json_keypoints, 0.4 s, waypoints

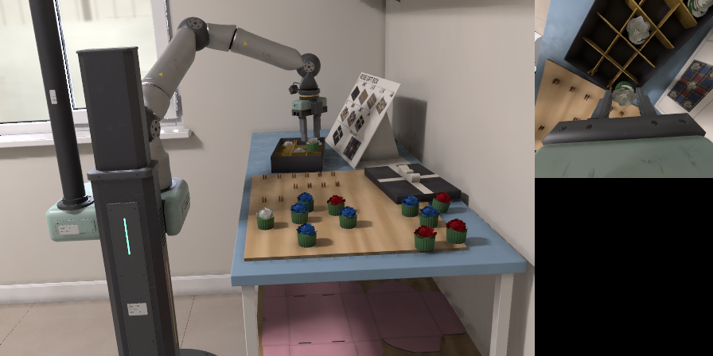R 343 -474 112, 0 0 -100, 59 -80 0, 43. Camera -1297 -344 475, 96 1 -29, -1 -100 -6
{"arm": {"points": [343.1, -474.4, 231.7, 324.6, -449.3, 111.6, 361.9, -499.7, 111.7]}}

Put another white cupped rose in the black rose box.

{"arm": {"points": [342.2, -476.1, 206.5, 324.5, -452.0, 86.4, 360.3, -500.4, 86.6]}}
